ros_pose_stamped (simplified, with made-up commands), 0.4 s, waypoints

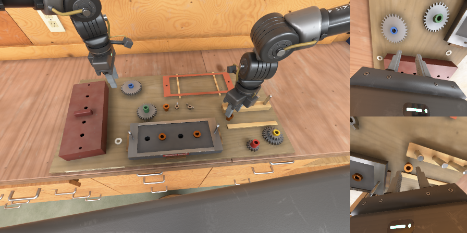R 424 -282 77, 0 0 -100, 42 -91 0, 38. L 588 142 144, 0 0 -100, -100 5 0, 38. Base. Head -9 57. Camera 120 -12 564, 54 -9 -84, -16 -99 0
right_pose: {position: {x: 0.4244, y: -0.2816, z: 0.0769}, orientation: {x: -0.976, y: -0.216, z: -0.002, w: 0.000}}
right_gripper: {position: 0.0380}
left_pose: {position: {x: 0.5879, y: 0.1421, z: 0.1443}, orientation: {x: -0.688, y: 0.726, z: 0.000, w: 0.001}}
left_gripper: {position: 0.0383}
base: {forward: 0.0000, left: 0.0000, turn_left: 0.000}
head: {pan: -0.161, tilt: 0.991}

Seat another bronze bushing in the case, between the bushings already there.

right_pose: {position: {x: 0.4252, y: -0.2805, z: 0.0500}, orientation: {x: -0.976, y: -0.216, z: -0.002, w: 0.000}}
left_pose: {position: {x: 0.5879, y: 0.1424, z: 0.1443}, orientation: {x: -0.688, y: 0.726, z: 0.000, w: 0.001}}
